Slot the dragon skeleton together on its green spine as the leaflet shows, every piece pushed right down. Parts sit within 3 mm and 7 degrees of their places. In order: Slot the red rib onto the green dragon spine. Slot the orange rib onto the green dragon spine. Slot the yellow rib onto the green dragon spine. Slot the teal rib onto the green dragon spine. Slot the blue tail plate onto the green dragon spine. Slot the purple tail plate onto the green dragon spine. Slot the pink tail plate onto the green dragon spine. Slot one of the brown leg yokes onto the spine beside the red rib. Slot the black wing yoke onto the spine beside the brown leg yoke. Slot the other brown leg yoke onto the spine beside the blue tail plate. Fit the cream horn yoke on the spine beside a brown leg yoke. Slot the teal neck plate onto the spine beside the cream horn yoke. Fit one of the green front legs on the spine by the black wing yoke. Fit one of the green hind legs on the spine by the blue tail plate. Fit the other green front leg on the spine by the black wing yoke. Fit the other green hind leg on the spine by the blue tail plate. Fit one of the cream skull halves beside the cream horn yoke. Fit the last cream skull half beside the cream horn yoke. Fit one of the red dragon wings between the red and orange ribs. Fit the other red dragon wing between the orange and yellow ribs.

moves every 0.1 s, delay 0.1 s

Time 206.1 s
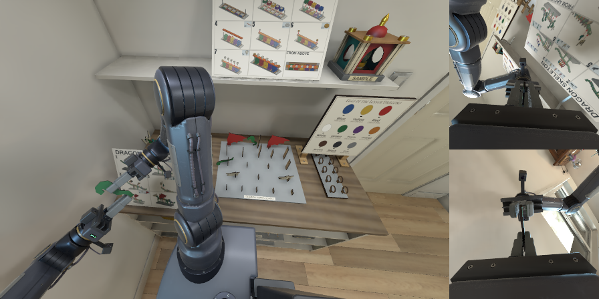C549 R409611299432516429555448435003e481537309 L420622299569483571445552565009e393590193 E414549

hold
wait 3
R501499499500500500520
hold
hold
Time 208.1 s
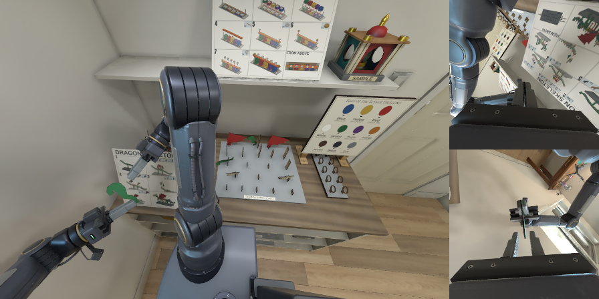C549 R422610309448538424554446436023e485536305 L423629296577510563442553562003e398579197 E414549

R507503497510491490500 L509512490489509511500
R506502497510491490500 L509511490490509510500
R506502498509490490500 L508509491491508508500
R505502498509489490500 L507508493493507506500
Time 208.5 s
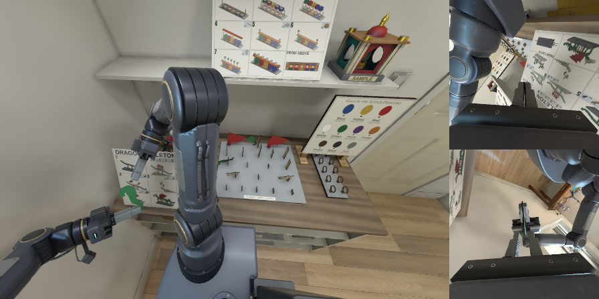C549 R424612309466556424555447436018e487536303 L427634292581532550442553561003e404573202 E414549

R504502498508490491500 L505505495495505505500
R503502499507491491500 L504503496497503503500
R503501499506492493500 L502501497
R503501499505494495500
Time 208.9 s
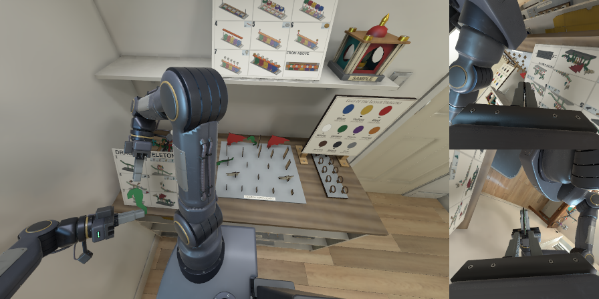C549 R426613309487568428557446438018e486536305 L429637290582541540443554561003e406571205 E414549

R502501498504496496500
R501503495
R501503495
hold
